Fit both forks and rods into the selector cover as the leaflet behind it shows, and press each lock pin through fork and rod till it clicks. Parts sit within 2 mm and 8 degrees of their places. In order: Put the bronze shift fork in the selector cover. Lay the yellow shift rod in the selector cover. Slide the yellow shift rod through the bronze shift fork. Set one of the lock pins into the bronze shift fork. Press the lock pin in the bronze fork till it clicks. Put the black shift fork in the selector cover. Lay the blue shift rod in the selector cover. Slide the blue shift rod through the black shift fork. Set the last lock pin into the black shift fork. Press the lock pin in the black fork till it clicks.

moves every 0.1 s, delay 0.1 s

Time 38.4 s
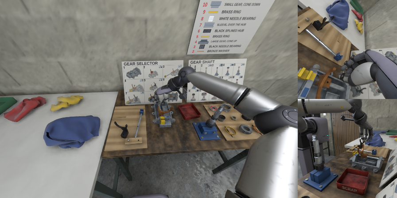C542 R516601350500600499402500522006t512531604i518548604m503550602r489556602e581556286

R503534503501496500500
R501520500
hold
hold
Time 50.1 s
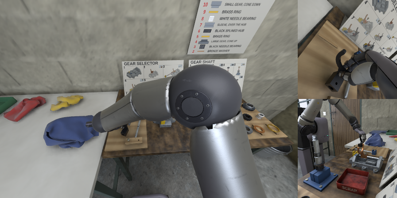C542 R466610322500600500528500596003t514535603i518550603m503550606r489558602e518524275

R516437513498496498500e538486495
R529442523497494497500e544490499
R540452532496492497500e548495504
R549468539496490496500e549502510
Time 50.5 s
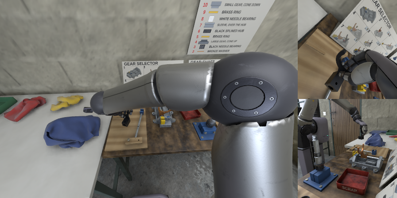C542 R473593327502600498523502597003t514535603i518550603m503550606r489558602e530520274

R555481544495489495500e548508513
R557491546495488494500e545513516
R559495548495488494500e542517516
R559498548495488494500e538519516
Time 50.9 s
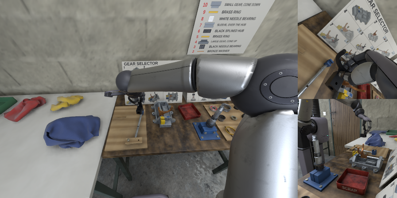C542 R490588341508599493511506599003t514535603i518550603m503550606r489558602e544523278

R559499548496488494500e535520515
R559500547496488494500e531522515
R558501546496488494500
R555510544496489494500
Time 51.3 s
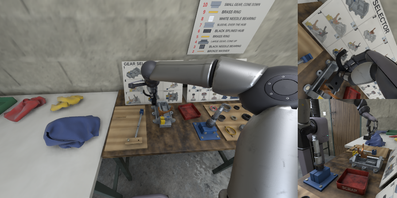C542 R508588355515598490499511599003t514535603i518550603m503550606r489558602e554530283

R550522540497490495500
R536539529498492496500
R522551517e508523515
R509552507e504519513
